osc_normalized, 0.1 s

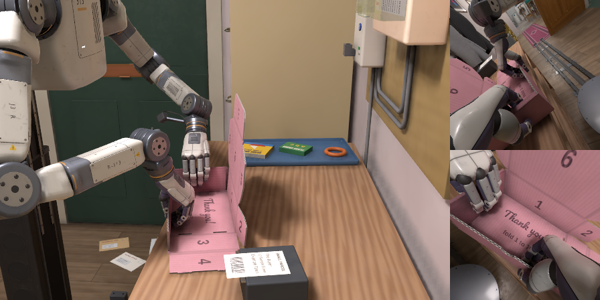R 312 -65 789, -36 13 -92, 91 25 -32, 0, tips 16 41 122, 21 53 122, 4 54 123, -12 53 120, -28 58 110. L 335 110 808, 1 -8 -100, -9 99 -8, 8, tips 16 -39 121, 21 -62 124, 4 -62 124, -13 -65 121, -27 -63 109. Base. Camera 564 -1086 1331, -10 94 -34, 99 10 -2

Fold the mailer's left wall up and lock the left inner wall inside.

[-0.001, 0.000, -0.002, 0.000, 0.000, 0.000, 1.00, 0.000, 0.000, 0.000, 0.000, 0.000, 0.000, 0.000, 0.000, 0.000, 0.000, 0.000, 0.000, 0.000, 0.000, 0.000, 0.000, 0.000, 0.000, 0.000, 0.000, 0.000, 1.00, 0.003, -0.007, -0.001, 0.000, 0.000, 0.000, 0.000, 0.006, 0.000, 0.000, 0.000, 0.000, 0.000, 0.000, 0.000, 0.000, 0.000, 0.000]
